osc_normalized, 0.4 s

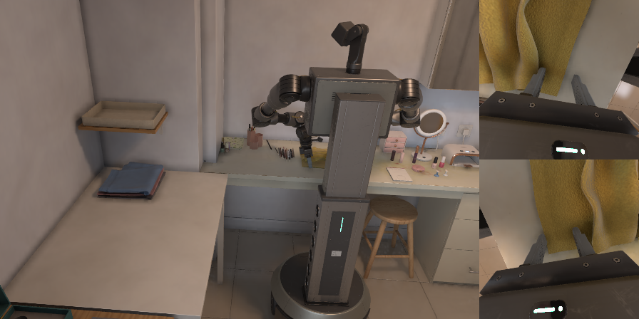R 391 -125 24, 0 26 -97, 100 -2 -1, 52. L 388 68 22, 0 -26 -97, -100 2 0, 52. Base. Camera -1608 466 1062, 89 1 -46, 2 -100 3

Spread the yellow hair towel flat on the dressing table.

[0.006, 0.000, -0.015, 0.000, 0.000, 0.000, 0.06, 0.033, -0.004, 0.001, 0.000, 0.000, 0.000, 0.05, 0.000, 0.000, 0.000]
